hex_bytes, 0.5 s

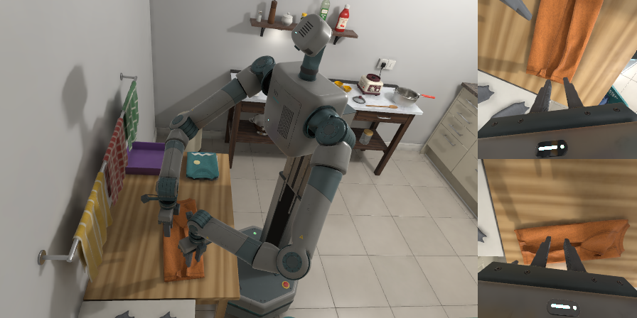R -146 1111 802, 0 100 0, 5 0 100, 34. L -30 1140 685, -6 100 3, 79 3 61, 32. Base. Camera 1238, 9 65 76, 99 -13 0

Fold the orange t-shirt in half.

7906077EE7F0813709BC47D085277E87A8793CAC00800800800
